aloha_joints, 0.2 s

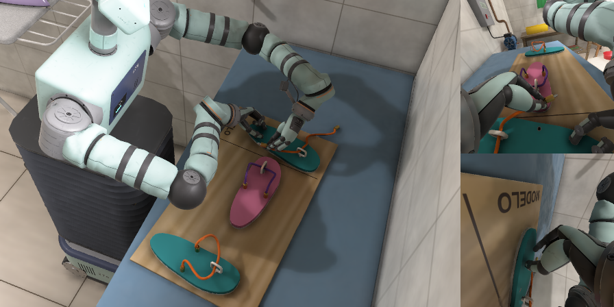R joints 90 22 -83 110 36 -75 39, 477 142 831, 77 -1 -64, 1 100 0, 12, tips 12 21 104, 13 55 105, 6 36 61. L joints 77 43 -50 75 147 -96 5, 522 66 870, -55 -14 -82, -24 97 -1, 0, tips 12 -32 106, 14 -46 106, 6 -37 58. Torso joints 153. Base. Camera 683 -774 1874, -20 60 -78, 94 35 3
[1.339, 0.754, -0.874, 1.301, 2.561, -1.674, 0.083, 0.00, 0.012, -0.032, 0.106, 0.014, -0.046, 0.106, 0.006, -0.037, 0.058, 1.564, 0.390, -1.457, 1.915, 0.620, -1.314, 0.686, 0.15, 0.012, 0.021, 0.104, 0.013, 0.055, 0.105, 0.006, 0.036, 0.061, 0.153, 0.000, 0.000, 0.000]

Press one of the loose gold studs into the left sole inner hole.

[1.359, 0.762, -0.865, 1.350, 2.490, -1.683, 0.027, 0.00, 0.014, -0.043, 0.102, 0.015, -0.035, 0.102, 0.006, -0.037, 0.057, 1.563, 0.389, -1.459, 1.910, 0.622, -1.308, 0.683, 0.18, 0.013, 0.020, 0.104, 0.012, 0.058, 0.105, 0.006, 0.036, 0.060, 0.152, 0.000, 0.000, 0.000]
